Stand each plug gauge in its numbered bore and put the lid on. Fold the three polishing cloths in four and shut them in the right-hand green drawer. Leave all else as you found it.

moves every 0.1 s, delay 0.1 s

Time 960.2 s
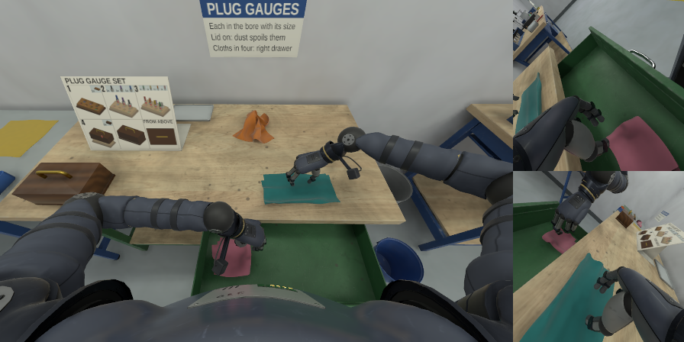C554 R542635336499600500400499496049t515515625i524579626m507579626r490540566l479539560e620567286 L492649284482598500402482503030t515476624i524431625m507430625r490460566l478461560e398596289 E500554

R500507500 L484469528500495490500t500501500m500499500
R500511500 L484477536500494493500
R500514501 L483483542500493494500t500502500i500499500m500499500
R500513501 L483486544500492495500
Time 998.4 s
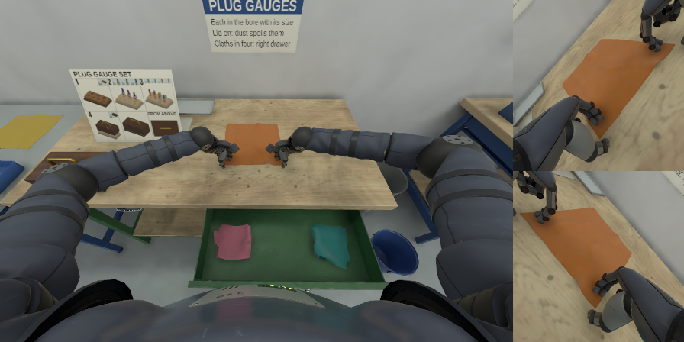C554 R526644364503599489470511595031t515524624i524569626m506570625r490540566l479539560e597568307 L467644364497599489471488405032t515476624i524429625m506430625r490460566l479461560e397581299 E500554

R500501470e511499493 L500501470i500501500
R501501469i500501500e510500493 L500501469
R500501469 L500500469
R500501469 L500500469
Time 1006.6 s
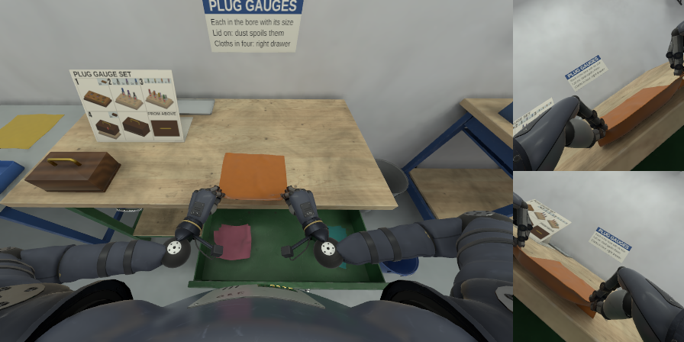C554 R526636321475572565483431570000t514539626i524549625m507550626r490542559l478541553e618590275 L468636321524573564483568429000t514456624i524451625m507449627r490457556l478458551e376594258 E500554

Rm498491495r500501498l500500498
R500500500
R500498503499500500500 L500498503499500500500
R500495506497500500500 L500495506497500500500
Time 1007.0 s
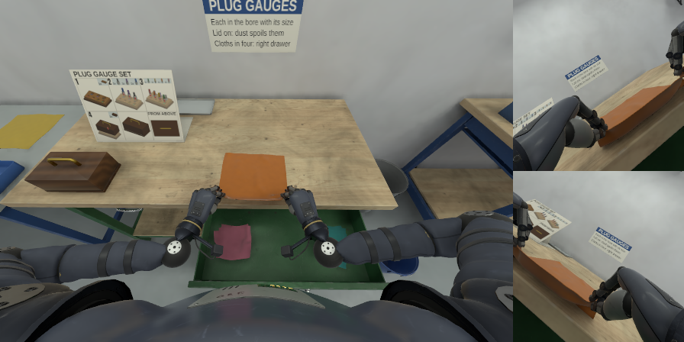C554 R526636321476572565483431570000t514539625i524549625m505550626r490543556l478542551e618590275 L468636321524573564483568429000t514456624i524451625m507449627r490457556l478458551e376594258 E500554

R500490512495500500500 L499490512495499500500
R501486517492500500500 L499487517492499500500
R500484519491500500500 L499484520491500500500e497485517
R500484520491500500500t503520493i497491496e504479512 L500483520491501500500
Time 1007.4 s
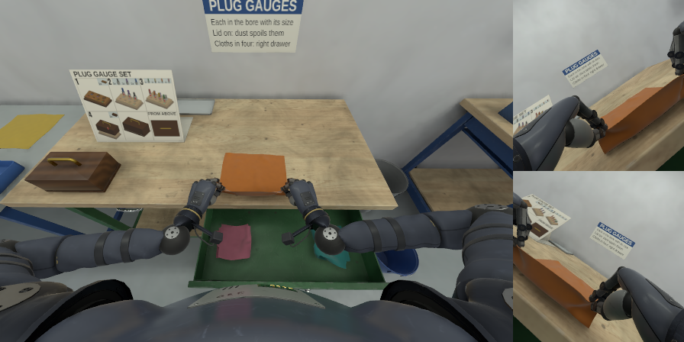C554 R526632327476578558483438576000t514539625i524549625m505550626r490543556l478541551e619586277 L468631327524578558484562423000t515456624i524450625m507449627r490457556l478458551e376591261 E500554

R500484521490500500500t503519494i497492497 L500484520490500500500
R500483521490500500500 L500483520490500500500
R500483520491500500500 L500483520490500500500
R500483520491500499500 L499484521490500500500
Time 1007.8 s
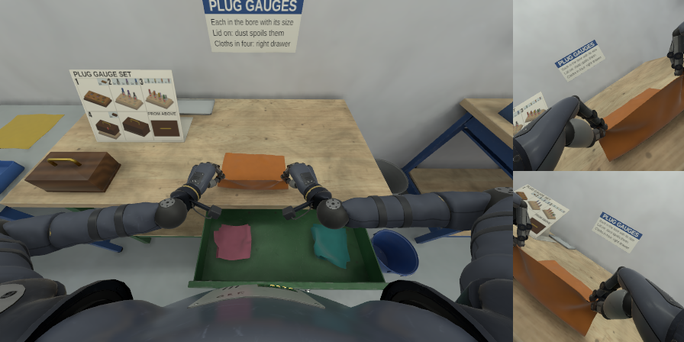C554 R526625335475585546483449584000t514540625i524550626m505550626r490543556l478541551e620578282 L468625335524585546483550415000t515456624i524450626m508449627r490457556l478458551e375585268 E500554

R501484521490500499500 L499485522490500500500
R500486522489500500500t503520493i497490496e498476513 L499486522490500500500
R500490523489500500500t503518493i497491496e496476514 L500490523489500500500
R500494524489500500500t503520493i497490496 L500493524489500500500
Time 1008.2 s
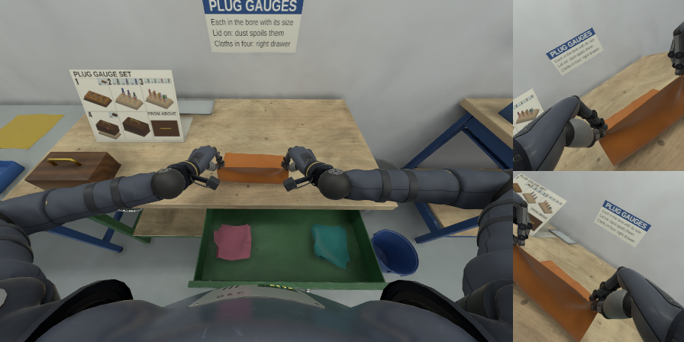C554 R526619344476591533483462591000t514540625i524550626m505550626r490543556l478541551e620569287 L468619344524591533483537409000t515456624i524450626m508449627r490457556l478458551e376579276 E500554

R500498523488500500500t502518493i497491496 L500498523489500500500
R500501521488500500500t503521492i497489495m500490494 L499502522488500500500
R500504520489500500500t503524491i496488495m500489494 L499505521489500500500
R500507519490500500500t503521492i496489496r500501499 L499507520490500500500t502484494i497511496m498511494
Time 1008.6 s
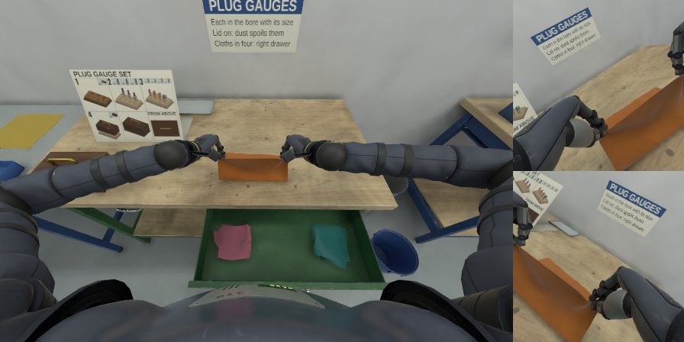C554 R526619353476596517483478596000t514541625i525550625m505550626r490543556l478541551e617562292 L467619353524596517483521404000t515456624i524450626m508449627r490457556l478458551e379574283 E500554

R501509518491500500500t502517494i496491497m501491496 L500509519490500500500t502486494i497510496e510493516
R501511517491500500500 L499510518490500500500t501487495m498510495
R500511518491500500500 L499511518491500500500t501485494m497511494
R500511518491500500500e485492514 L500511518491500500500t501487495i497509497m497510495
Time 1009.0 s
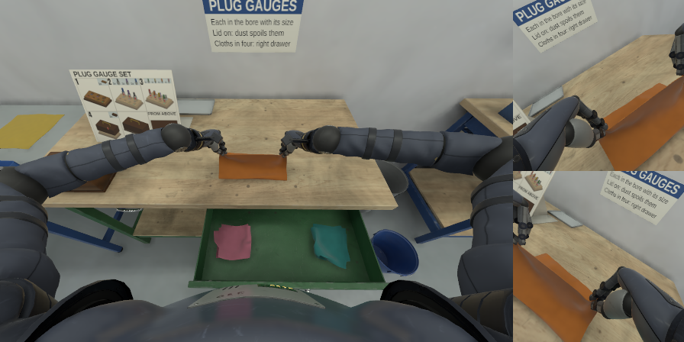C554 R526623360476597503482492598000t515540625i524550626m507550627r490544556l478542551e612559297 L467623361524597503483507402000t515456624i524450626m508449627r490457556l478458551e383571290 E500554

R500510517491500500500e487492512 L499510518492500500500
R500509516492500500500t502519493i497489496m498491495 L499509516492500500500
R500507511494500500500t502517494i497490496 L500508512494500500500
R500503507496500500500 L500504508496499500500t502486495
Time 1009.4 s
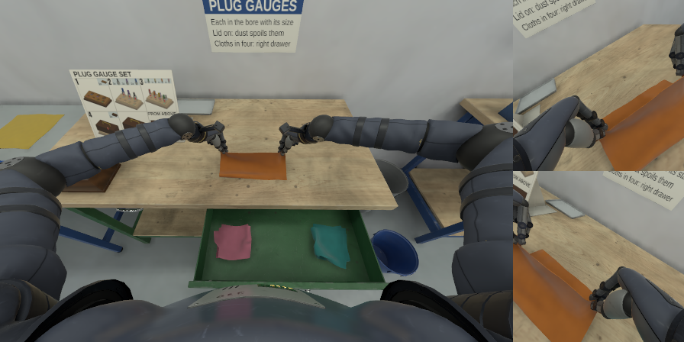C554 R526628366476597491482505598000t515540625i524550626m506550627r490544556l478542551e607556302 L467627368524597490483494402000t514456624i524450626m506449627r490457556l478458551e389571296 E500554

R500501503
hold
hold
L500500500
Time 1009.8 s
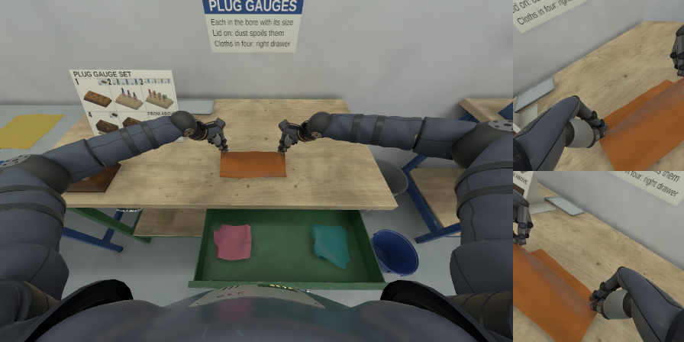C554 R526628368476596489482507598000t514540626i524550626m506550626r490544556l478542551e605556304 L467628369524596488484492402000t514456624i524450626m506449627r490457556l478458551e391571298 E500554

hold
hold
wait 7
R501501501499500500500 L500501501499500500500
R501503503497500500500 L500501504497500500500
